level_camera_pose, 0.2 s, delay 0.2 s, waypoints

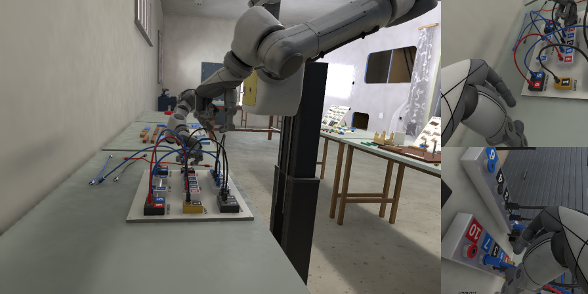R -120 302 1131, -19 62 -76, 97 2 -23, 12, tips 16 30 122, 18 71 124, 7 47 80, -11 43 71. L -7 96 664, -2 100 0, 75 2 -66, 12, tips 16 -31 122, 18 -71 123, 6 -47 80, -11 -44 71. Base. Camera 400, 1 20 98, 100 -5 0
R470576533481562424597502477012t500500500i500500500m500500500r500500500 L498524416498600500575502434012t500500500i500500500m500500500r500500500 B500500500

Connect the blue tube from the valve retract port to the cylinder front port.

R474560553473567431593501464013t500499500 L483526435485599502543508410012m501501499
